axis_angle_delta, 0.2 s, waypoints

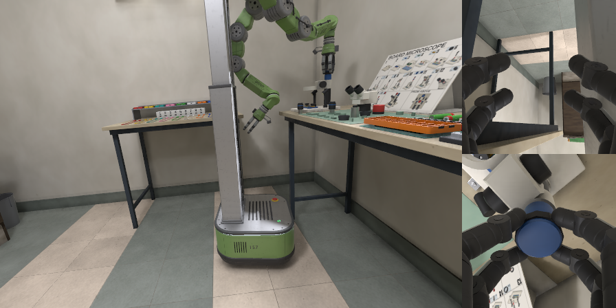R 488 215 1043, 0 0 -100, 48 87 0, 20, tips 19 -18 145, 18 19 146, -18 18 145, -18 -18 145. L -11 205 731, -67 8 -74, -11 -99 0, 50, tips 18 33 147, 18 -33 147, -18 -33 147, -18 33 147. Base. Camera 47 -1208 943, -13 96 -26, 99 11 -8

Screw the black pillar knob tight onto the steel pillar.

right position: 0.0 0.0 0.1; rotation: -0.05 0.04 -1.00 0.8; gripper: 0.6; thumb: -0.2 2.8 -1.5; index: 0.2 -4.0 -2.4; middle: 0.2 -3.9 -2.4; ring: 0.2 3.8 -2.3
left position: 0.0 0.0 0.0; gripper: 5.0; thumb: 0.0 0.0 0.0; index: 0.0 0.0 0.0; middle: 0.0 0.0 0.0; ring: 0.0 0.0 0.0
base: 0.0 0.0 0.0
